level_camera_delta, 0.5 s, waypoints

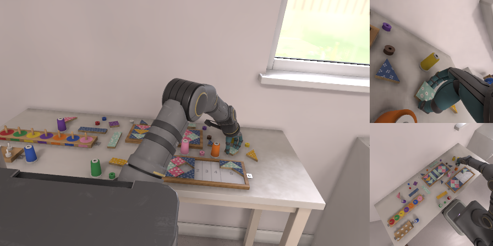R 229 552 866, 0 100 0, 72 0 70, 39, tips 13 13 105, 20 65 106, 6 66 105. Base. Camera 567, 3 46 89, 100 -7 0

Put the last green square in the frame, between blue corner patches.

R493427495500487500486t500504500i500498500m500499500 B500500500
